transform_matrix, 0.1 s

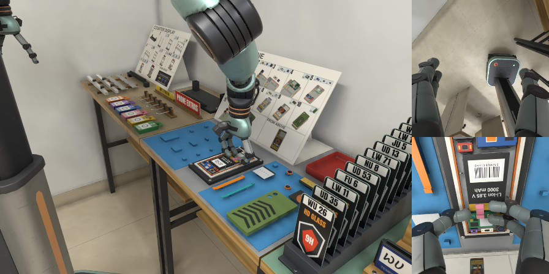R 247 -477 800, 2 2 -100, 76 65 3, 24, tips 0 -23 129, 12 19 130, -12 19 131. L 469 332 1028, 0 0 -100, 0 -100 0, 126, tips 0 75 145, 12 -74 147, -12 -74 147. Base. Camera -541 -487 1283, 88 11 -46, 12 -99 0
right matrix: -0.653 0.757 0.023 0.247 0.758 0.652 0.020 -0.477 0.000 0.031 -1.000 0.800; gripper: 0.024; thumb: 0.000 -0.023 0.129; index: 0.012 0.019 0.130; middle: -0.012 0.019 0.131
left matrix: 1.000 0.000 -0.001 0.469 0.000 -1.000 -0.001 0.332 -0.001 0.001 -1.000 1.028; gripper: 0.126; thumb: 0.000 0.075 0.145; index: 0.012 -0.074 0.147; middle: -0.012 -0.074 0.147
base: 0.000 0.000 0.000

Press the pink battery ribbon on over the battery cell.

right matrix: -0.653 0.757 0.024 0.246 0.758 0.652 0.022 -0.476 0.001 0.033 -0.999 0.804; thumb: 0.000 -0.022 0.131; index: 0.012 0.020 0.130
left matrix: 1.000 0.000 -0.001 0.469 0.000 -1.000 -0.002 0.332 -0.001 0.002 -1.000 1.028
